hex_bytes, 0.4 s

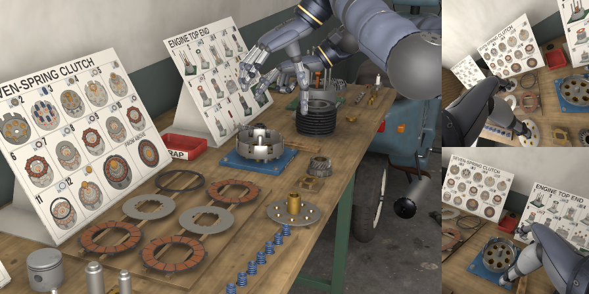R 143 395 1260, -32 90 -30, -90 -19 40, 96, tips 15 -12 123, 23 106 124, 6 106 125, -10 40 66, -21 39 60. L 107 295 1072, 0 100 0, 100 0 1, 96, tips 15 12 123, 21 -106 124, 4 -106 125, -13 -107 122, -28 -104 102. Base. Camera 532, 0 37 93, 100 0 0

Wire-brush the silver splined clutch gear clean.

A724C07F8A3358E580000800800800800800800800800800800800800800800800800800800800800800000800800800800800800800800800800800800800800800800800800
